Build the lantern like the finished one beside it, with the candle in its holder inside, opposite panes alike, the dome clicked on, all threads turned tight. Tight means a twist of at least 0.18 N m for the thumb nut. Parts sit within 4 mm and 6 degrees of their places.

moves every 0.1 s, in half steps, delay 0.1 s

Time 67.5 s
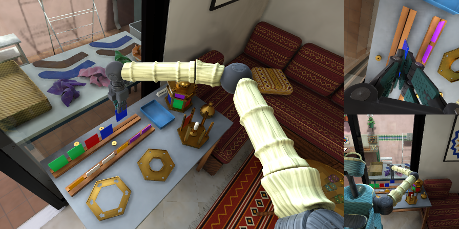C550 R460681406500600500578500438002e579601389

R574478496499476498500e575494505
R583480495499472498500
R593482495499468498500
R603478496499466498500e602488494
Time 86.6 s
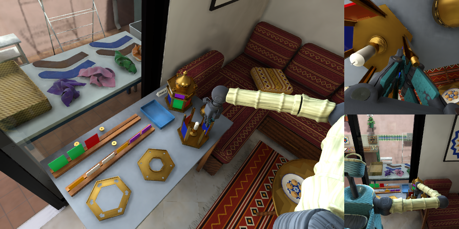C550 R579706414500600500595500530002e678609358

hold
R499498498
hold
hold
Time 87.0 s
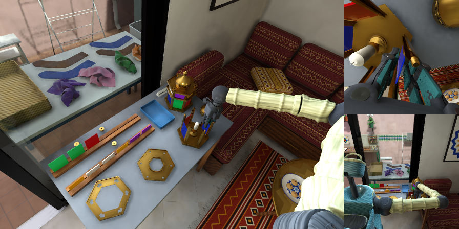C550 R579706414500600500595500530020e678609359

hold
hold
hold
R499476498
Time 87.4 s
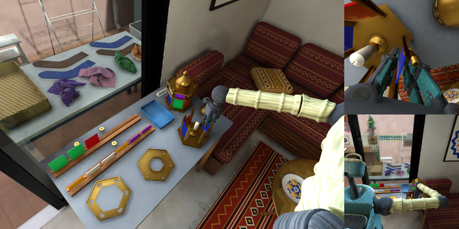C550 R579706414500600500595500530020e678609359

R499450498
R499430498
R499418498
R497416499
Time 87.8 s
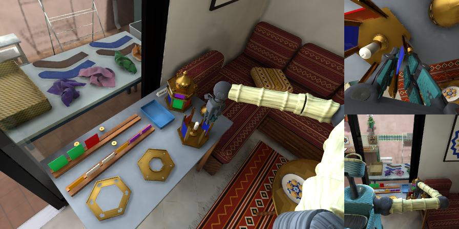C550 R579694414500600500595500530020e681608356

R494420499
R488434496500502500500
R479448495500504500500
R466462492499506498500
